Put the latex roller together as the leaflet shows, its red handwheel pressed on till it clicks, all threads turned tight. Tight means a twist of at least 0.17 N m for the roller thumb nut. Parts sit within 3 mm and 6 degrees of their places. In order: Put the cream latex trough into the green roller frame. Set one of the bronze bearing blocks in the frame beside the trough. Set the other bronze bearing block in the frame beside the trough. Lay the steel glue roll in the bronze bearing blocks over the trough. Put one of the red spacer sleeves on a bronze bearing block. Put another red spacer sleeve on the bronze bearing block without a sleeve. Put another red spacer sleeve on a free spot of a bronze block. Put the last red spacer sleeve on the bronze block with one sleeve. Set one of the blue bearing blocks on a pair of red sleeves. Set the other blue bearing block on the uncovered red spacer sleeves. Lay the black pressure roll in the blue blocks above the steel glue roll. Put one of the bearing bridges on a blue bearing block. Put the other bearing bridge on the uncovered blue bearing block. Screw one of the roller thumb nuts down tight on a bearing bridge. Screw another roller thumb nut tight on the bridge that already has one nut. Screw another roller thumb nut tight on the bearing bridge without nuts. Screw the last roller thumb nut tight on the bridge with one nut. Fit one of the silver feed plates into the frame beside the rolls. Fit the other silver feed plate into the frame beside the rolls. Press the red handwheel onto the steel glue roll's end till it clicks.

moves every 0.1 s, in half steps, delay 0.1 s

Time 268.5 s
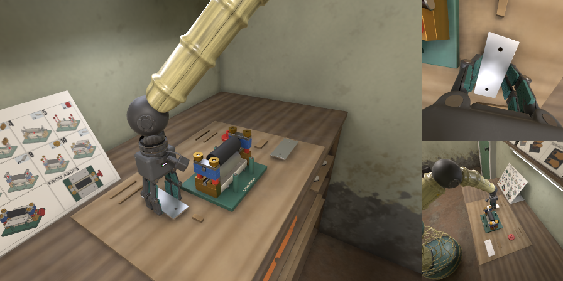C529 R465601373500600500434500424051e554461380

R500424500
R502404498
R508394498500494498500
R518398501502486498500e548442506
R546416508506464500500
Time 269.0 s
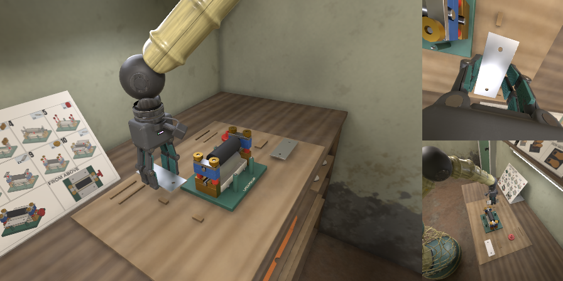C529 R467576373500600501438500421051e564446379

R573440513508440500500
R591466516510428500500
R597484516512424501500e578458543
R599492516512422499500e578466545
R599494516512420499500e580468544
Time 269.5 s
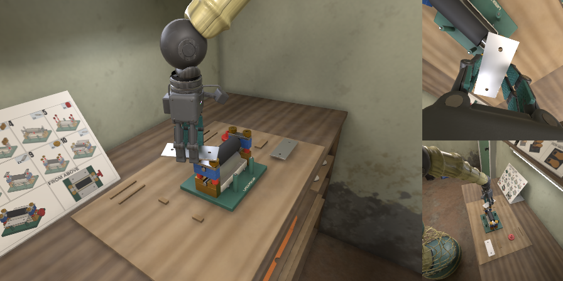C529 R490567378495599509500509400051e585432389

R599492516512422501500e586472546
R599494516514422501500e590478548
R595500516512422501500
R587512518512424501500
R561542521510440498500
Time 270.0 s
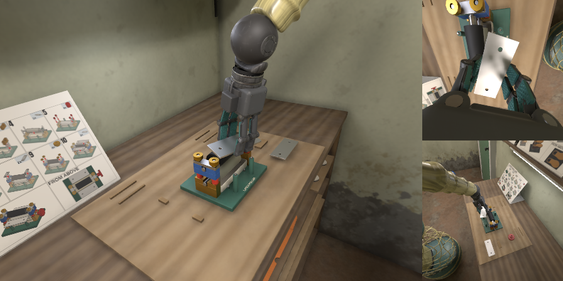C529 R517567383484598513567520428051e608427402

R533568521506458498500e495530532
R505568518504478498500e473532521
R493550512
R494526504
R496510500
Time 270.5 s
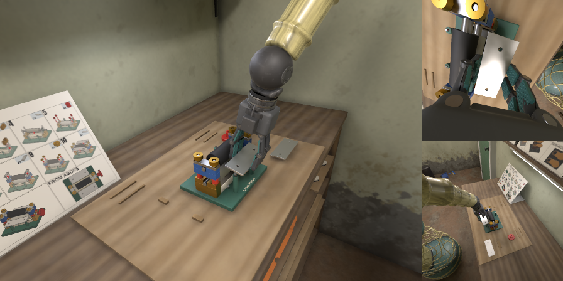C529 R520582387482598513580522444051e603433406

R498504500
hold
hold
hold
hold
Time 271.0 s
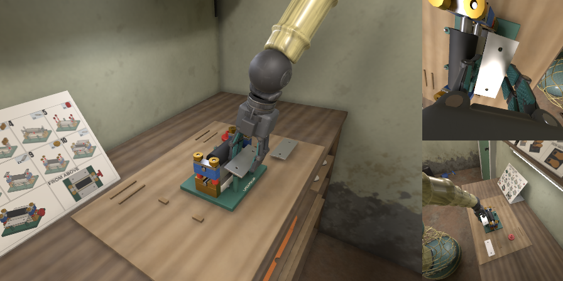C529 R519582387482598513580522444051e603434406

hold
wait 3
R498506500
R496512502
R496514502500500502500
R498512500
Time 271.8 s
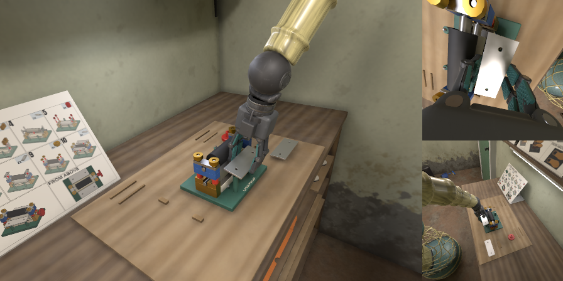C529 R519584387482598513580522444051e601434406

R500510498
R500508498
R500506500
hold
hold
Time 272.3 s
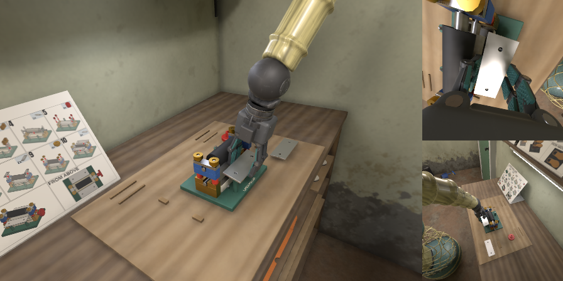C529 R519587387482597513580522444051e599435405

hold
R500500498500500500510
R500500498500500500504
hold
hold
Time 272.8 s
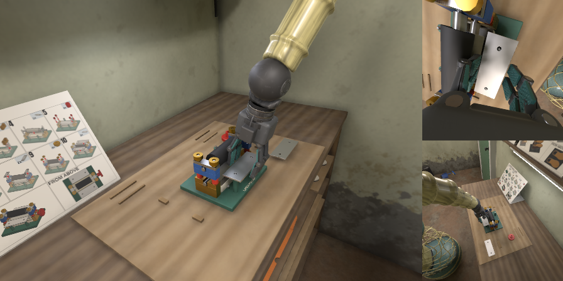C529 R519587387482597513580522444055e599435405

R500500500
hold
hold
hold
hold
R508480494e520494507
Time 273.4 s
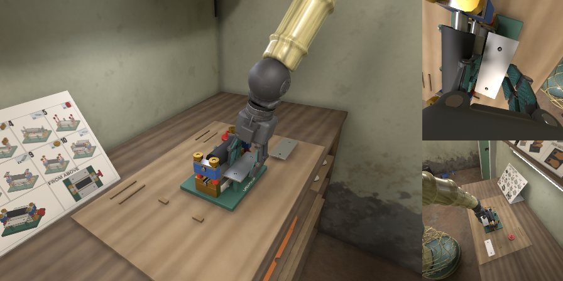C529 R519587387481597513580522444055e599435405

R516458491
R531432489
R544424494498500498503
R555450524496500494500e592494540
R563492561494500490503e589526564
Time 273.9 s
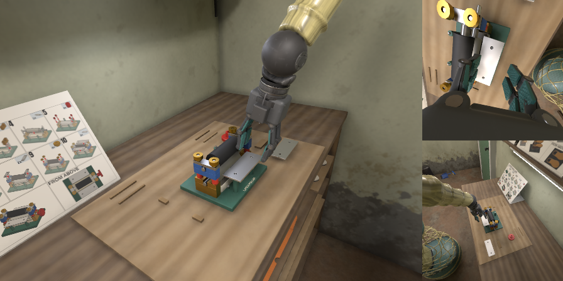C529 R528571387483598512580521443058e617429409

R562524583492500490500
R558536585492500490503
R558538583494500490500e559548561
R558540583494500490500e558552557
R558542585492500490500e556550549
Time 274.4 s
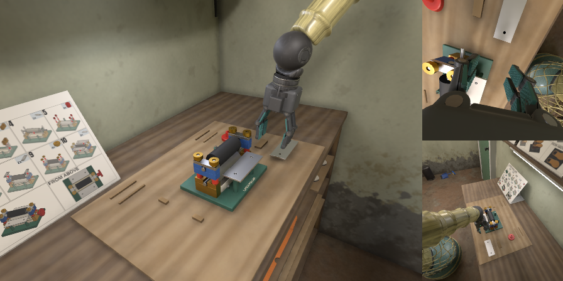C529 R544580410492600505581510443063e636441427

R556542585494500490504e554550542
R555538580494500490500e550548538
R551536572496500490500e541542532
R534538550498500494500
R515538523500500496500
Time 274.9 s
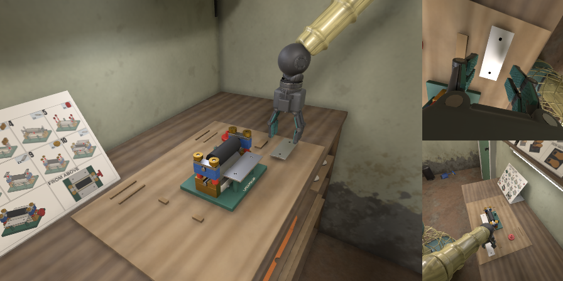C529 R558591430499600499582500443067e649454437

R504526506
R500512500
hold
hold
R500500498
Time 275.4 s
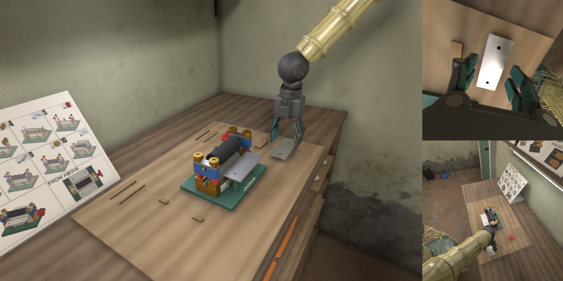C529 R558595432501600500582499443067e646455437

hold
hold
hold
R498518498
R498534498
R498532498
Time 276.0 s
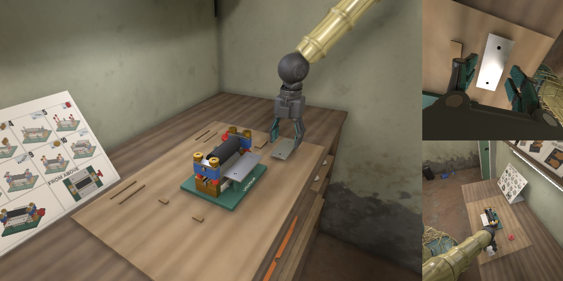C529 R558598431501600500582499443067e643456438

R500518498498500502500
R500506498
R502502500500500500500e504506504
R500500500e502504502
R500500500500500500474
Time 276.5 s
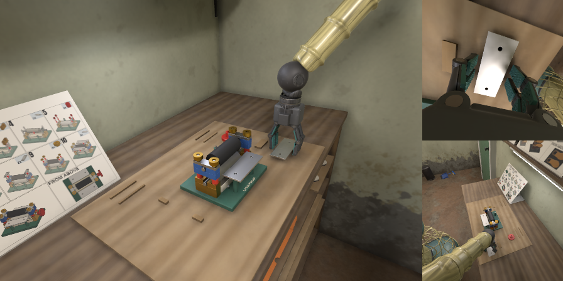C529 R558602431500600499582499443067e643458439

hold
R500498498
hold
hold
hold
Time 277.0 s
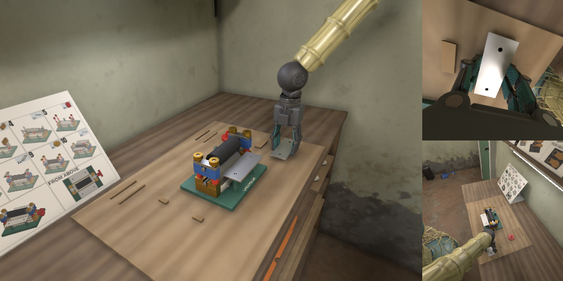C529 R558602431500600499582499443051e643459439

R500478500
R500454500
R500426498e539470486
R500406496e549466482
R494394496e547464480
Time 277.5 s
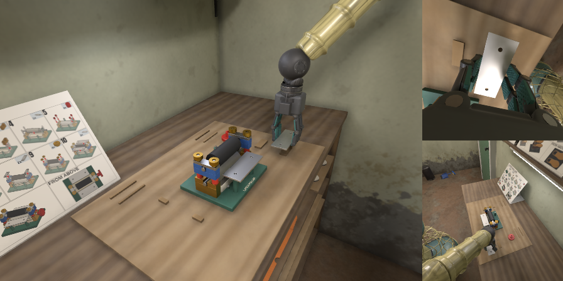C529 R558587431500600499582500443051e651453436

R484396493e529466479
R457416486498500496500e485470479
R427440477496500492500e439478483
R405466472494500492500
R397486471494500494500
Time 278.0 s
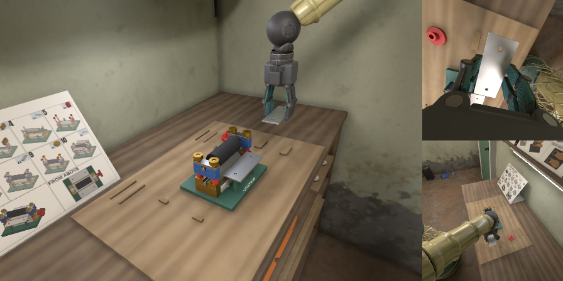C529 R544567427504600497582494443051e643445431

R399494470494500494500
R399494470494500494500e395510481
R397494469496500494500e397516481
R399494470496500494500
R397494469494500494500
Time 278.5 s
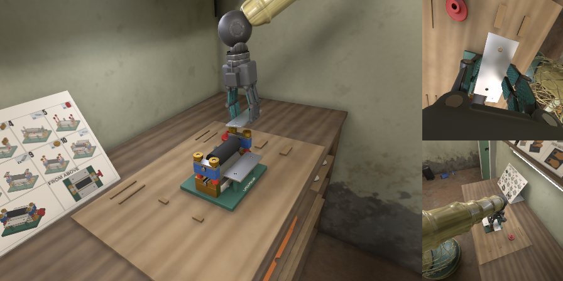C529 R516566418512599492581485443051e614448425

R399496470494500494500
R401504468496500494500
R407516466496500496500
R437544467496500496500e429544481
R471568471e452546496
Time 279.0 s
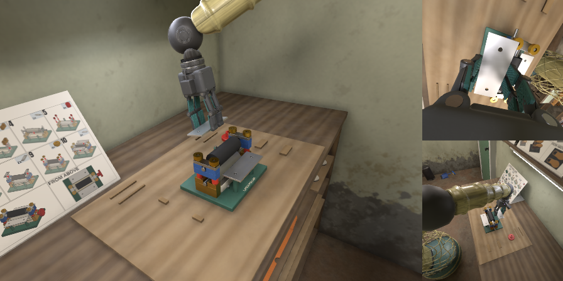C529 R492570409519597487580477444051e588457416

R497566480e476532503
R506546490
R510526494
R506514496500500500500
hold
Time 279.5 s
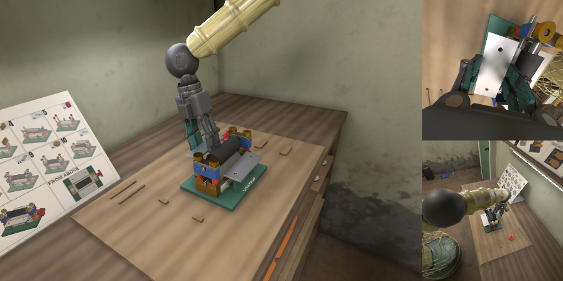C529 R492582406519597487580477444051e584462417

hold
hold
R502498498
hold
hold
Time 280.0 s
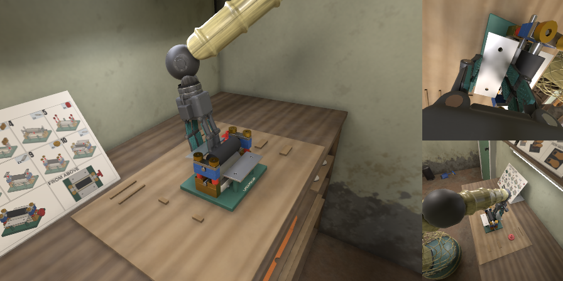C529 R492582406519597487580477444051e584462417

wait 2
R502506498
R502512496
R502514496
R502512498
R500512500500502502500
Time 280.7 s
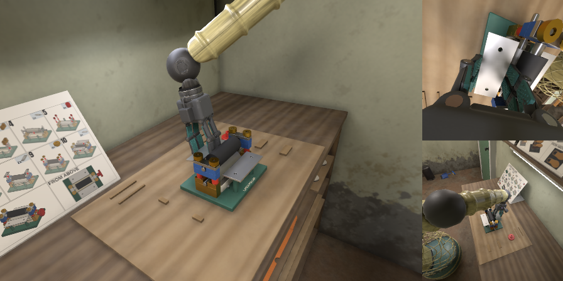C529 R493585405519597487580477444051e584463417

R500510500
hold
R500500498500500500500
hold
hold
R500500500500500500510
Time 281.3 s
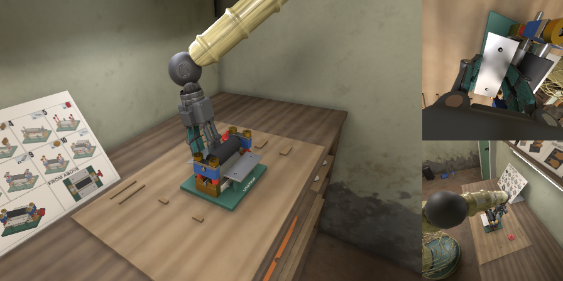C529 R493586405518597487580478444051e584464417

R500500500500500500504
hold
hold
R500498498
hold
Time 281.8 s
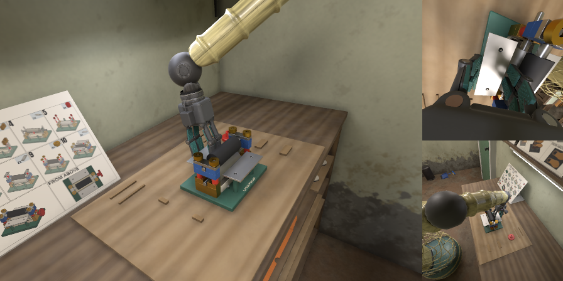C529 R493587405518597487580478444055e584464417

hold
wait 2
R494478506500500498500
R487460513498506496500
R497460530493528482500
R512476547488550465503
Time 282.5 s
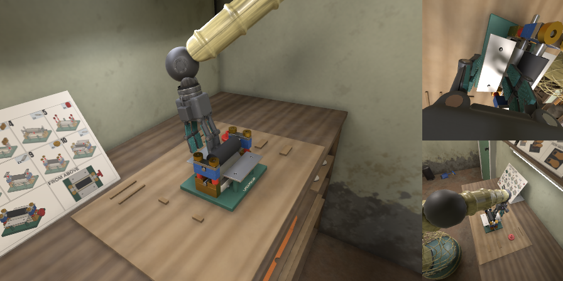C529 R491581408520597485576475441055e583464417

R520492555484562457500
R526502553482566455505e481564519
R530506551482568455500e487572527
R530506553482568453500
R528508553482568453500
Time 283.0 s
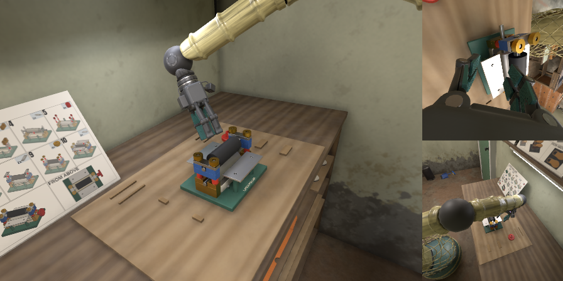C529 R497579422537580453515444418061e579480421

R526508551482568453504
R528506551480568453500
R528506553480568455500
R528508553482568455500
R526506553482568453504
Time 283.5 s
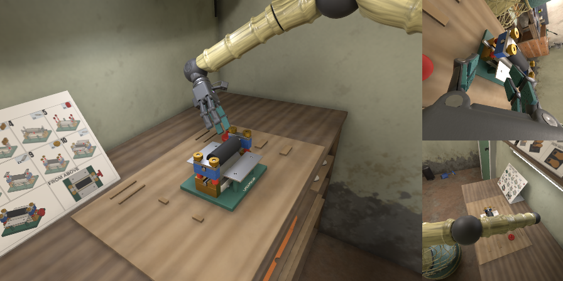C529 R504581437525555420443442442065e583495430

R526506553482568453500
R526506553482568455500
R526506553482568455500
R524506553482568455503
R522508551482566457500
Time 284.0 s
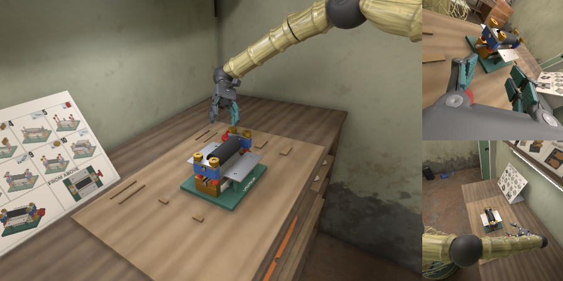C529 R510583451488537408404473501071e599499440

R522514547484558461500
R515524533489540473500
R507532516497522486500
R502526504500510494500
R500514500
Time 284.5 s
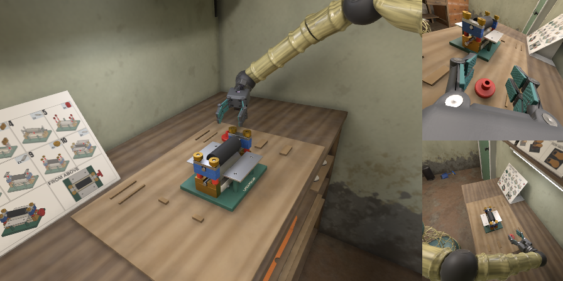C529 R514589461462534414408500540072e607498444

R500504498
R500502498
hold
hold
hold
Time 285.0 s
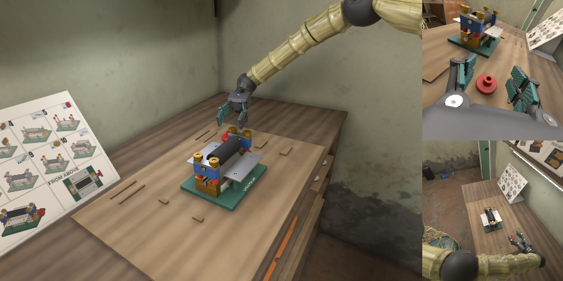C529 R514590461462535414409500540072e607499444

hold
R500498498
hold
R500496498
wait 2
R500500498
R496508492
R493522482
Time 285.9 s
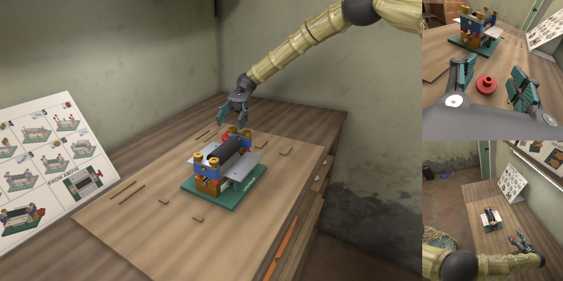C529 R514590461462535414409500540072e607499444

R491534480498500498500
R493538484
R496534490
R498522494
R500508498
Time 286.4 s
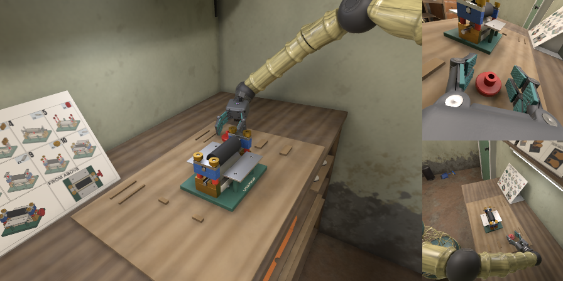C529 R512599457462534414409501540072e604504443

hold
hold
R500498498502500500473
hold
R500498498500500500500
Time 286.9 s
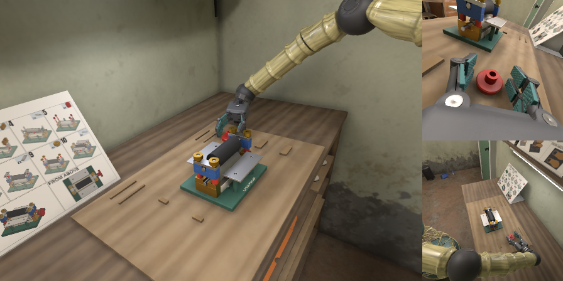C529 R512600457462535414409500540056e604504443

hold
hold
hold
R500482498506500496500
R498466496514502491500
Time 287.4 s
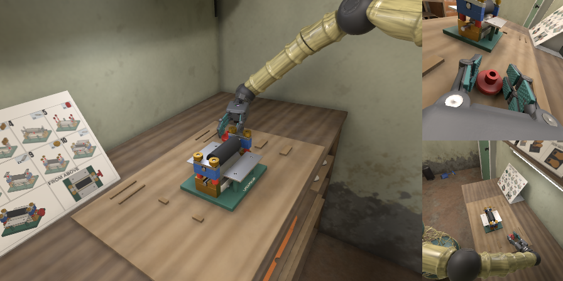C529 R512599457463536415409501541054e604502443

R494468492529502483500
R494480490541504478500
R492490490547504472500
R494496492547504472500
R494498492547504472500
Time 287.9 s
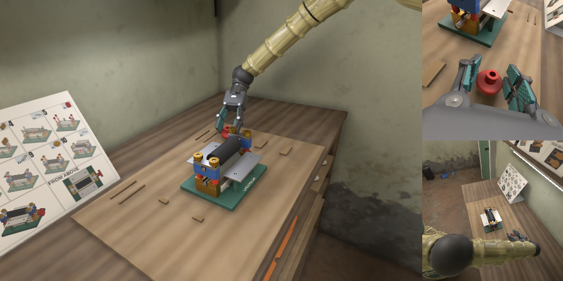C529 R511594455470570435411504545054e600476434

R496498494547504472500
R494498494549504472500
R494498492549504472500
R494498492547506472500
R496500492547506470500e405456380
